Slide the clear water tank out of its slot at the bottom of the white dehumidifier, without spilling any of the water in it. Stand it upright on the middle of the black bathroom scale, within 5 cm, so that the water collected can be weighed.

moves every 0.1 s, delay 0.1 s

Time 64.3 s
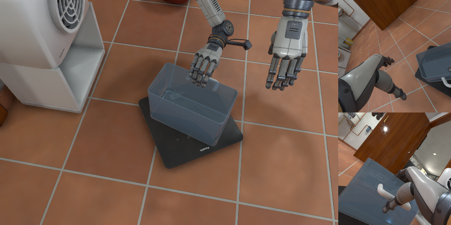C560 R527691388466563430472423443079t516487623i522585626m503577626r487578623l472590608e516633469 L567647368501600501520499598096t515512623i521394624m504394625r487393622l472396602e621632425

Ri500503500m501511500r500512499l500503499
R501499502t500501500l500502499
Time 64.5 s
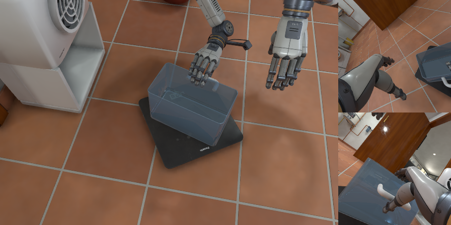C560 R527691388466563430472422443096t515487623i521605624m504605625r488603623l472602603e516633469 L567647368501600501520499598096t515512623i521394624m504394625r487393622l472396602e621632425

R503497506i500501500m500501500
R506492513
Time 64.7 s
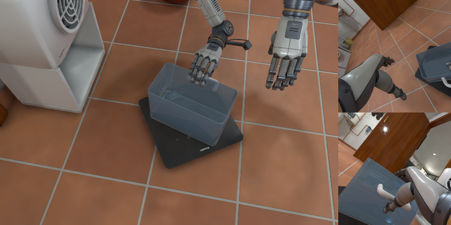C560 R527691389466563430472422443096t515487623i521604625m504607625r488606622l472603603e516633469 L567647368501600501520499598096t515512623i521394624m504394625r487393622l472396602e621632425

R509485521
R512479527
